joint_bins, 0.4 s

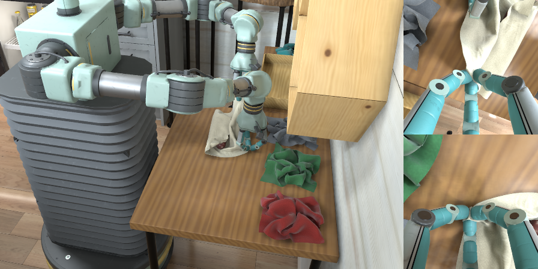R joints 90 3 -110 65 -106 85 45, 567 13 11, 0 0 -100, -99 15 0, 2, tips 0 -11 143, 8 3 141, -7 3 141. L joints 81 41 -77 98 -116 99 -95, 517 153 114, 0 -31 -95, -50 -82 27, 0, tips 0 12 148, 5 -2 149, -5 -2 149. Torso joints 260. Base. Camera 618 -999 846, -16 77 -62, 98 20 0

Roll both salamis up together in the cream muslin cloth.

128 127 128 129 128 128 129 26 128 123 132 135 132 133 120 133 132 128 127 128 127 128 127 128 59 128 128 128 128 128 128 128 128 128 128 128 128 128
